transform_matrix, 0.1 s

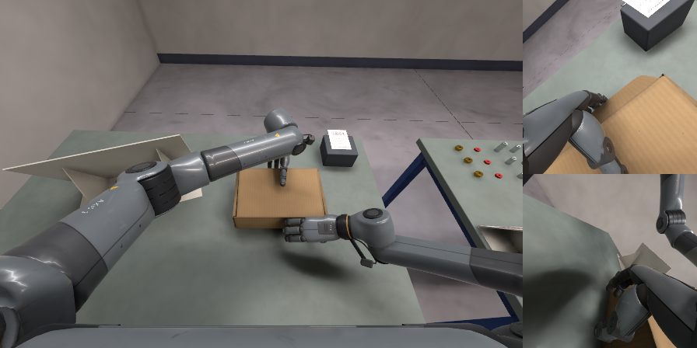R 373 -118 34, 32 31 -89, -11 95 30, 60, tips 17 9 123, 27 85 125, 6 85 125, -16 85 121. L 567 -68 72, -53 0 -85, -85 1 53, 96, tips 17 36 107, 31 -123 115, 6 -120 123, -20 -124 112. Base. Head 0 52. Camera 125 -1 659, 61 0 -79, 0 -100 0
right matrix: -0.941 -0.108 0.320 0.373 -0.002 0.949 0.314 -0.118 -0.337 0.295 -0.894 0.034; gripper: 0.060; thumb: 0.017 0.009 0.123; index: 0.027 0.085 0.125; middle: 0.006 0.085 0.125; ring: -0.016 0.085 0.121
left matrix: -0.007 -0.847 -0.531 0.567 -1.000 0.008 0.001 -0.068 0.004 0.531 -0.847 0.072; gripper: 0.096; thumb: 0.017 0.036 0.107; index: 0.031 -0.123 0.115; middle: 0.006 -0.120 0.123; ring: -0.020 -0.124 0.112
base: 0.000 0.000 0.000
head: -0.001 0.908

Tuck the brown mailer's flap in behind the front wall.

right matrix: -0.941 -0.100 0.324 0.376 0.006 0.950 0.311 -0.118 -0.339 0.294 -0.894 0.035; gripper: 0.059; middle: 0.006 0.085 0.124; ring: -0.016 0.087 0.121
left matrix: -0.008 -0.871 -0.492 0.561 -1.000 0.008 0.001 -0.067 0.003 0.492 -0.871 0.081; thumb: 0.017 0.037 0.106; index: 0.031 -0.124 0.114; middle: 0.006 -0.121 0.122; ring: -0.020 -0.125 0.111
